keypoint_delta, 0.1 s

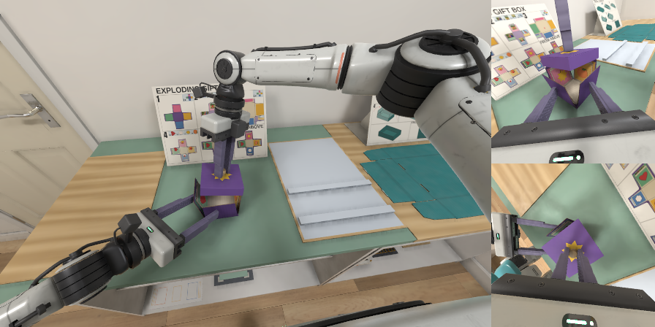R -67 360 330, -16 97 -20, 57 26 78, 20. L -123 434 258, 54 41 74, 80 0 -59, 80. Base. Head -10 45. Camera 506, 0 71 71, 100 0 0

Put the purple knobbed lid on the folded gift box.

R498500495505502509495497495 L501500501496500503504500497 B500500500
